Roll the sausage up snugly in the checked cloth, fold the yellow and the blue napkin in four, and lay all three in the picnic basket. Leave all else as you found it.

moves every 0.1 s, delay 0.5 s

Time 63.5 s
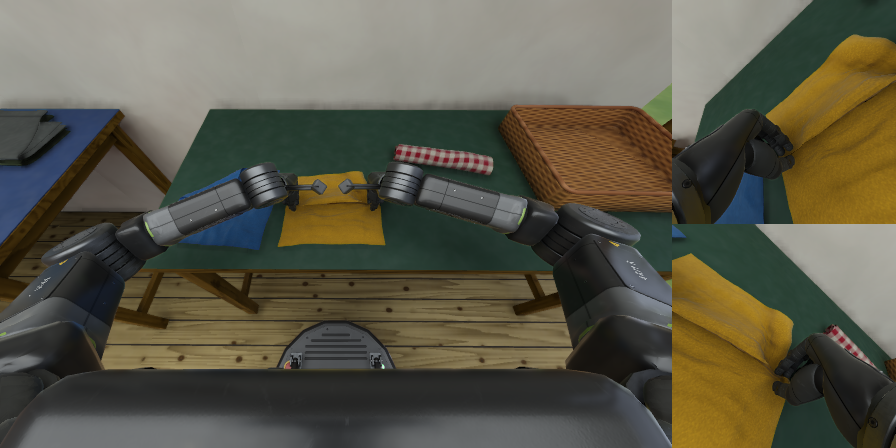C559 R526630344499600500499500600008t514532625i521552626m504556626r487552622l473554609e600584289 L469630343500600501501501400002t515465625i521447626m504447626r487448622l472446609e398591284 E500554

Rt502517495i499494497m500498498 L499505500t505464483i499514493m501509496
R501504500t503529489i498487494m500496496 Lm501509495
Rt505537483i498482491m501493495 L499504500
hold
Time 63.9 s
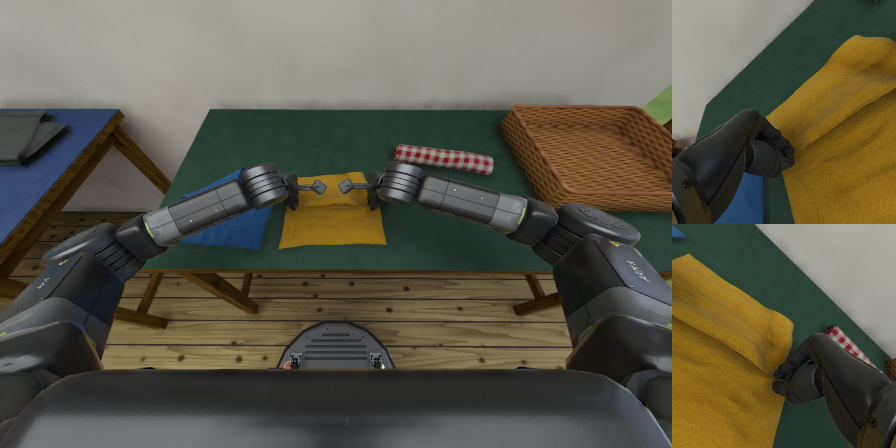C559 R526630344499600500499500600002t515532625i521547624m504551625r487547622l472549609e600584289 L469631343500600501501501400000t515464625i521455624m504450625r487453622l472451609e398591284 E500554

Rt504535483
hold
hold
R501498502 L499498502
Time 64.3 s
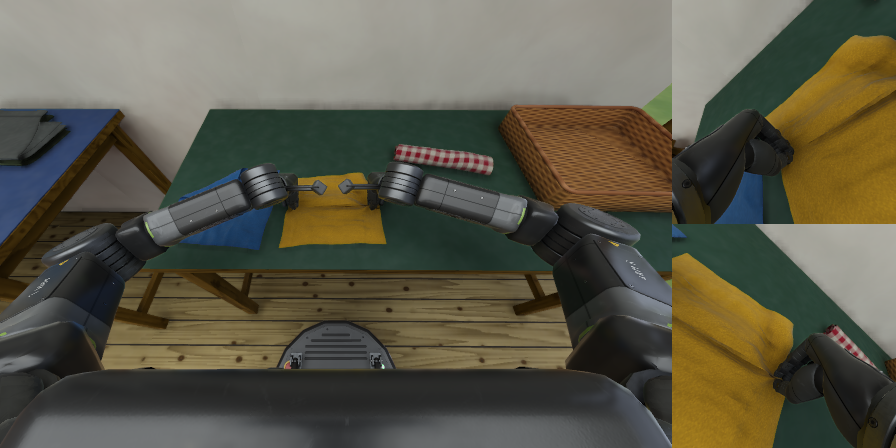C559 R526631344499600500499500600000t515535625i522548625m504548624r487547622l472549609e600584289 L469631343500600501501501400000t514460624i520453625m504450625r487453622l472451609e398591284 E500554

R501491504 L499491504
R501482507 L499482507
R501475507 L499476507
R500473508 L500473509
R500472512 L500472512
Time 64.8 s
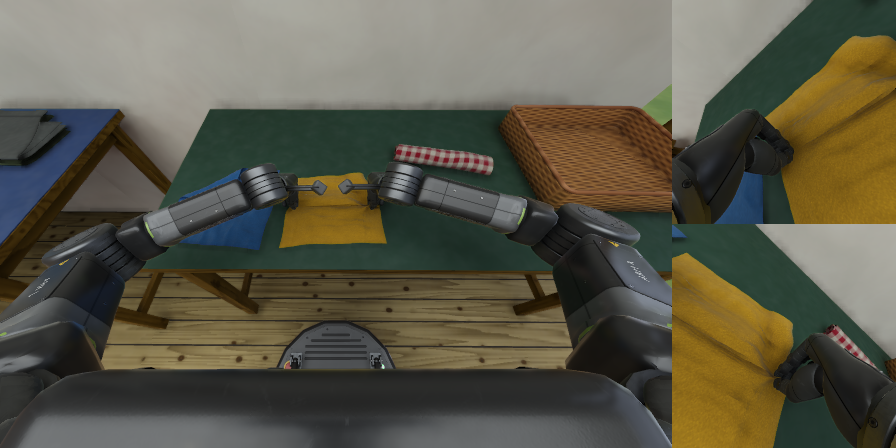C559 R526631344499600500499500600000t515536624i521548625m506548624r487547622l472549609e600584289 L469631343500600500501500400000t514459624i520453625m504449625r487453622l472451609e398591284 E500554

R500469519 L500469518
R500466524 L500466523
R500465526e490479514 L499464527
R500465526500500499500e489478514 L499464527
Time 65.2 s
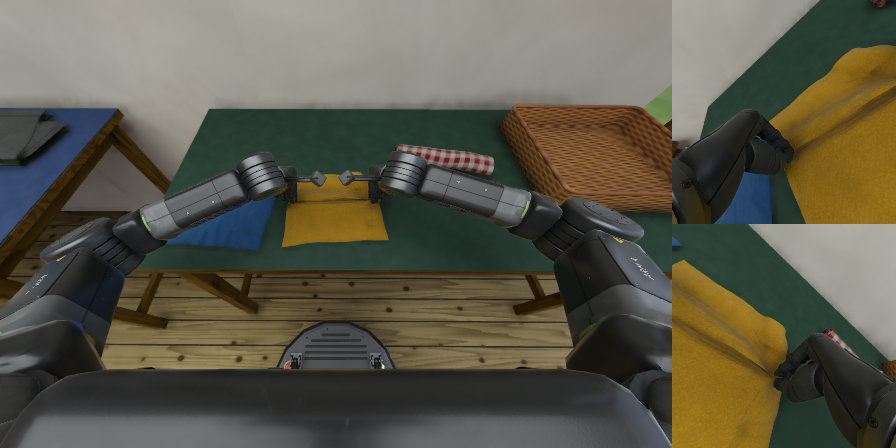C559 R526624346500600500499500600000t515536624i521548625m506549624r487547622l472549609e600580291 L469624345500600500501500400000t514459624i520453625m504449625r487453622l472451609e399588286 E500554

R500464527e487479514 L499465527
R500465526e487481512 L500466526500500500500
R500472521 L499472521
R500479514 L500479514
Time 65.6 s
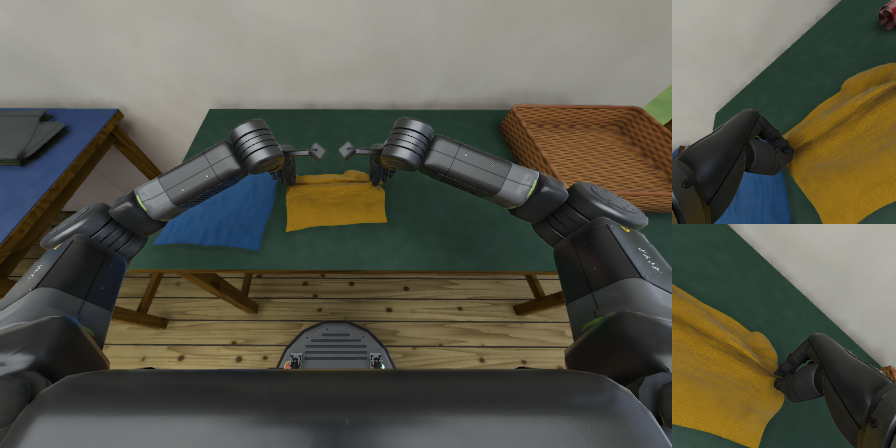C559 R526612354500600500499500600000t515536624i521548625m506549624r488547622l472549609e597574296 L469612353500600500501500400000t514459624i520453625m504449625r487453622l472451609e402582292 E500554

R500489506 L499489506
R500495502 L500495502
hold
L500499499
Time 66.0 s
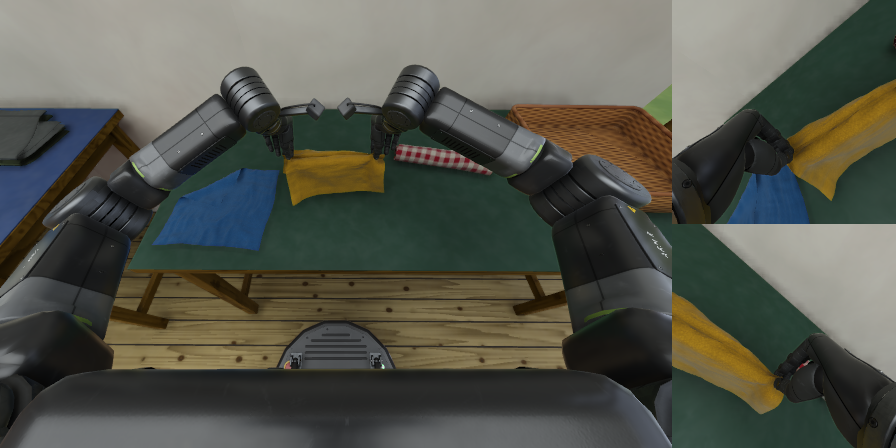C559 R526598365501600500499501600000t515536624i521548625m506549624r488547622l472549609e592566300 L469598364500600499501499400000t514459624i520453625m504449625r487453622l472451609e407574298 E500554

hold
hold
hold
hold
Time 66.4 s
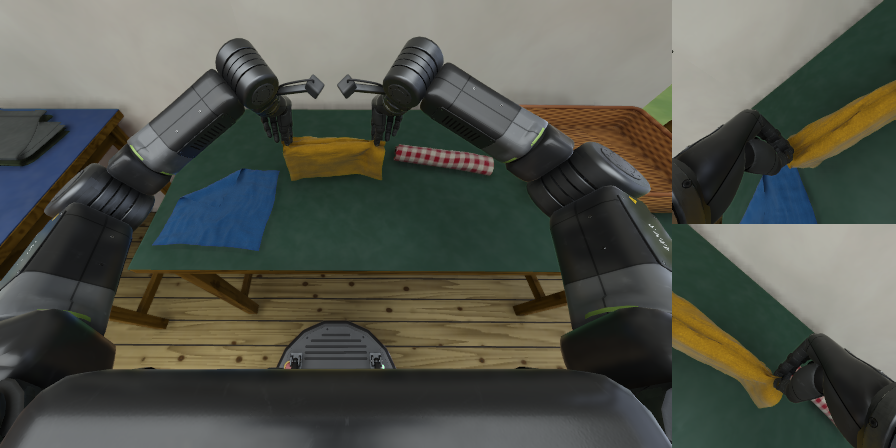C559 R525594368501600500499500600000t515536624i521548625m506549624r488547622l472549609e591565301 L469594367500600499501499400000t514459624i520453625m504449625r487453622l472451609e408573299 E500554

hold
hold
hold
hold
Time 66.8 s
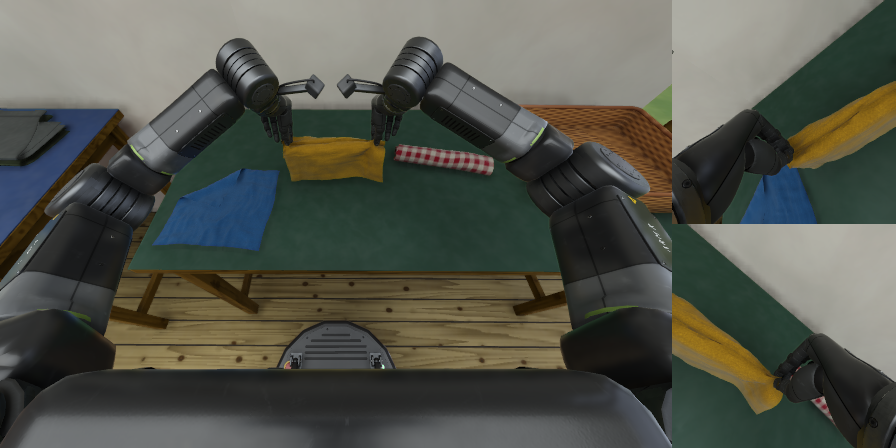C559 R525594368501600500499500600000t515536624i521548625m506549624r487547622l472549609e591565301 L469594367500600500501500400000t514459624i520453625m504449625r487453622l472451609e408573299 E500554

hold
hold
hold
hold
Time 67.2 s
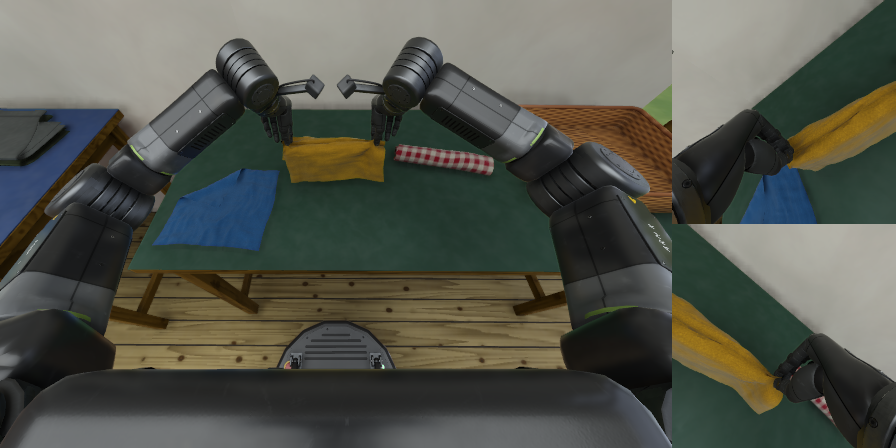C559 R525594368501600500499500600000t515536624i521548625m506549624r488547622l472549609e591565301 L469594367500600500501500400000t514459624i520453625m504449625r487453622l472451609e408573299 E500554

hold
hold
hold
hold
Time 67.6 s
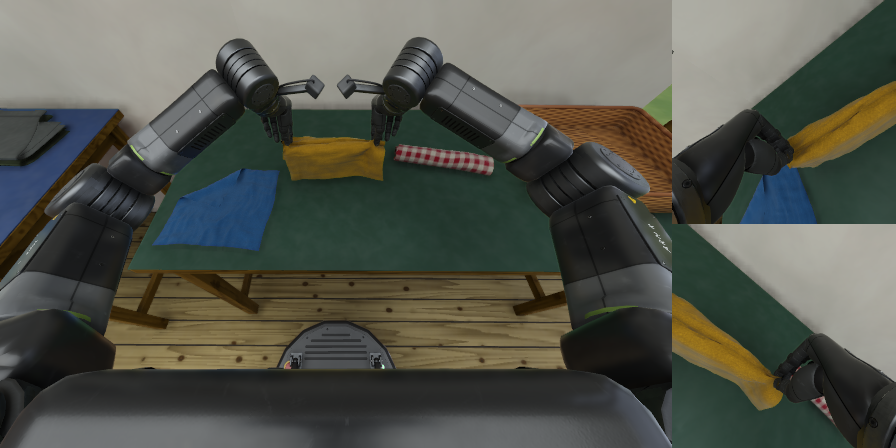C559 R525594368501600500499500600000t515536624i521548625m506549624r488547622l472549609e591565301 L469594367500600500501500400000t514459624i520453625m504449625r487453622l472451609e408573299 E500554

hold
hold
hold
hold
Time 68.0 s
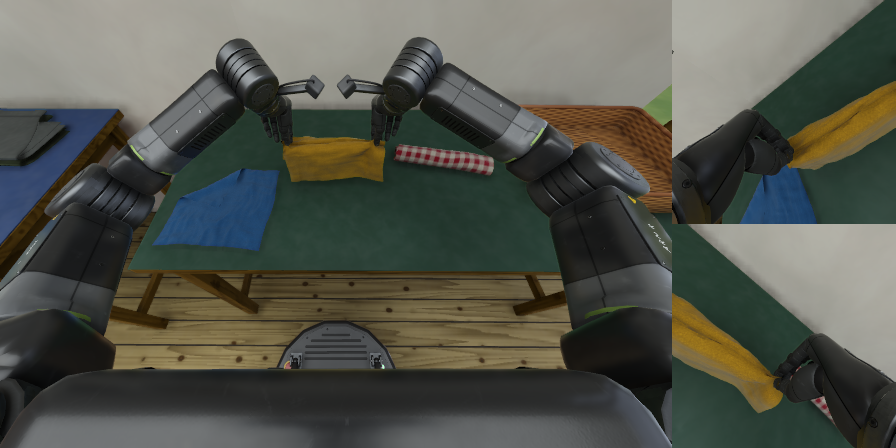C559 R525594368501600500499500600000t515536624i521548625m506549624r487547622l472549609e591565301 L469594367500600500501500400000t514459624i520453625m504449625r487453622l472451609e408573299 E500554

R500503492501500500500 L500503492501500500500
R500507484503500500500 L500507484503500500500e490505494
R501511475505500500500 L500511475504500501500
R501512471506500500500 L500512471505500501500
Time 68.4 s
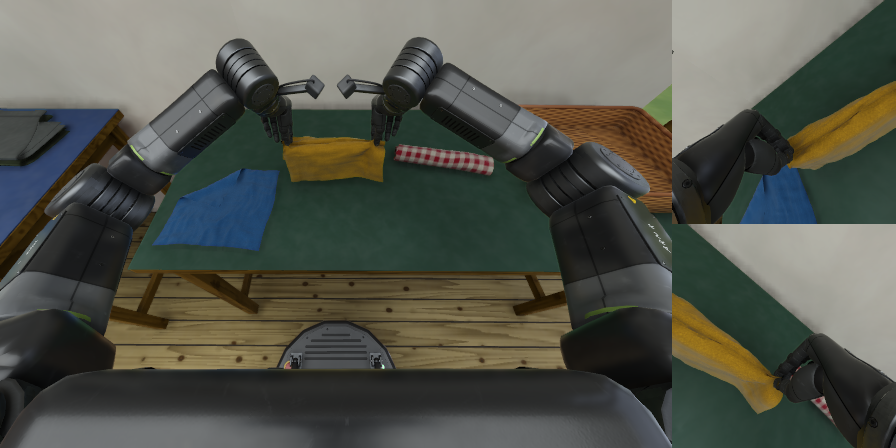C559 R525594368501600500499500600000t515536624i521548625m506549624r488547622l472549609e591565301 L469594367500600500501500400000t514459624i520453625m504449625r487453622l472451609e408573299 E500554

R500514469505500501500 L501514469506500500500
R500515468505500501500e514510488 L501515468506500500500
R500516469506500500500 L501516469506500500500
R500517470506499500500 L501517470506500500500
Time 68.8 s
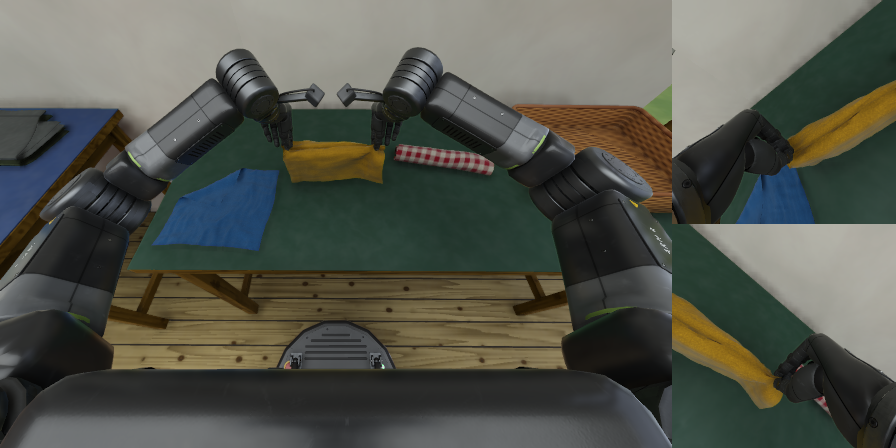C559 R526597362501600504499496600000t515536624i521548625m506549624r487547622l472549609e594567299 L469597361500600503502503400000t514459624i520453625m504449625r487453622l472451609e405574296 E500554

R500519471506499500500 L500519471506500500500
R501520473507500500500 L500520473507501500500
R500521474507500500500 L501520474507500500500
R500522474507500500500 L501522474507500500500
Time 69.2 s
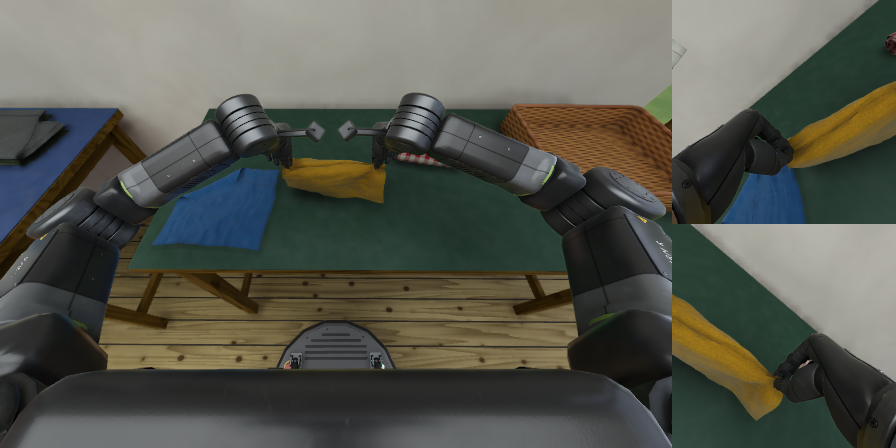C559 R526603351500599512499488599000t515536624i521548625m506549624r488547622l472549609e600572294 L469603350499599511502511401000t514459624i520453625m504449625r487453622l472451609e399580291 E500554

R500522474507500500500 L500522474507500500500e493513483
R500521474508500500500 L500522474508500501500e493513483
R501521475508500500500 L500521475508500501500
R501521475508500500500e503516487 L501521475507500500500
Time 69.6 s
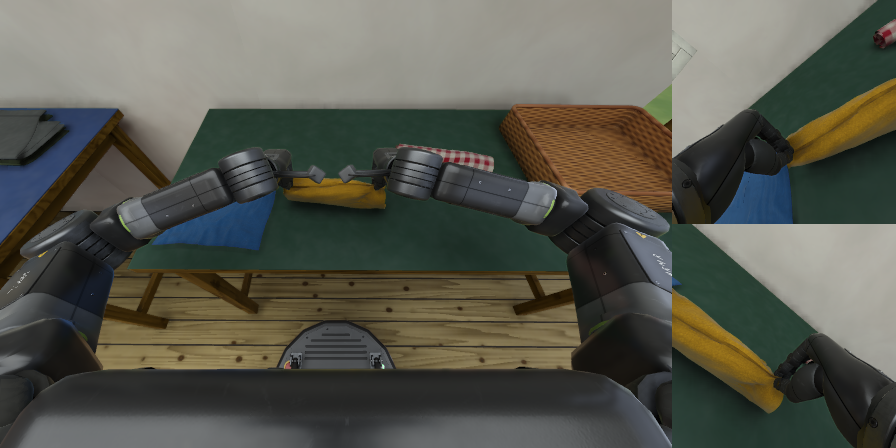C559 R526611341500598521499479598000t515536624i521548625m506549624r488547622l472549609e603578289 L469611340500598521501521402000t514459624i520453625m504449625r487453622l472451609e395586284 E500554

R500518477507500500500e502514488 L501518477506500500500
R500515480506500500500e501513489 L500515480506500500500
R500512482505500500500e501512490 L500512483506500500500
R500510484505500500500e500511491 L500510484505500500500
